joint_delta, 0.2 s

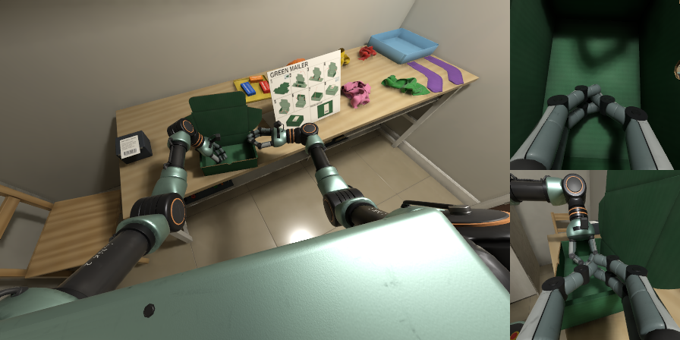R joints 23 12 65 90 -78 -2, 600 -116 119, 29 94 -18, 96 -28 6, 0, tips 0 -5 144, 12 6 146, -12 4 146. L joints 41 -11 48 22 -86 4, 610 19 18, 0 -50 -86, -100 2 -2, 0, tips 0 3 143, 12 0 145, -12 4 139. Torso joints 703. Base. Camera 115 -16 670, 51 -12 -85, -23 -97 0

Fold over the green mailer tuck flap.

R482555549526483535514t500485501i500512501m500514501 L497503465505524490500t500482489i500514492m500508499 T499 B500500500
